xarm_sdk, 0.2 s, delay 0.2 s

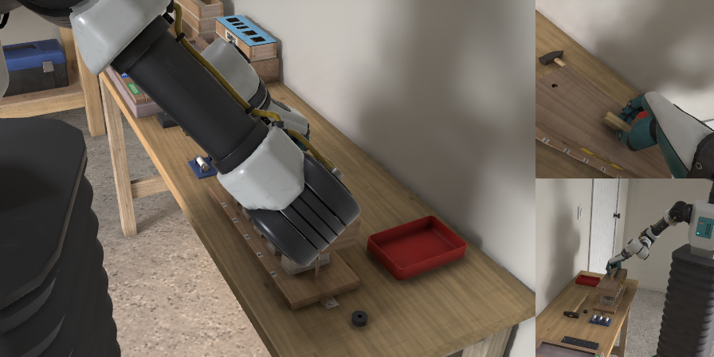R 276 -433 960, 0 0 -100, 34 -94 0, 12, tips 15 34 124, 24 61 125, 6 61 124, -10 43 56, -22 42 51. Base. Camera -591 -311 1504, 83 -10 -55, -11 -99 1
arm.set_servo_cartesian([275.6, -433.0, 960.4, 179.7, -0.2, 20.1])
arm.set_gripper_position(109)
arm.move_thumb(14.5, 33.9, 124.0)
arm.move_index(23.8, 61.2, 124.7)
arm.move_middle(6.2, 61.3, 124.3)
arm.move_ring(-9.9, 42.7, 56.1)
arm.move_little(-21.9, 42.0, 51.2)
base.move(0.0, 0.0, 0.0)

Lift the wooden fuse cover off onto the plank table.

arm.set_servo_cartesian([279.3, -436.3, 962.0, 179.7, -0.1, 20.2])
arm.set_gripper_position(0)
arm.move_thumb(17.3, 60.7, 113.1)
arm.move_index(21.3, 47.6, 120.0)
arm.move_middle(5.5, 48.0, 118.7)
arm.move_ring(-10.0, 42.9, 55.9)
arm.move_little(-21.6, 42.0, 51.1)
base.move(-0.1, 0.0, 0.0)
